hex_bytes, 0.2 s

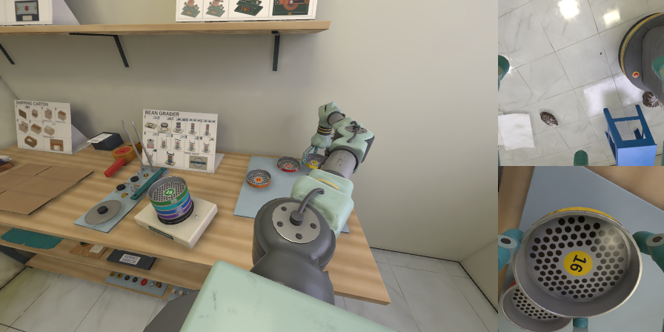R 335 473 684, 0 100 0, -26 0 -96, 113, tips 0 -68 148, 54 30 147, -56 32 147. L -422 338 -484, 0 100 -1, 4 1 100, 142, tips 0 82 147, 71 -41 147, -71 -41 147. Base. Head -70 37. Camera 553, 0 60 80, 100 0 0

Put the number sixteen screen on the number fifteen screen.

7748927368008008004E4800800800800800800800800800800800800800800800000800800800800800800800800800800800800800800
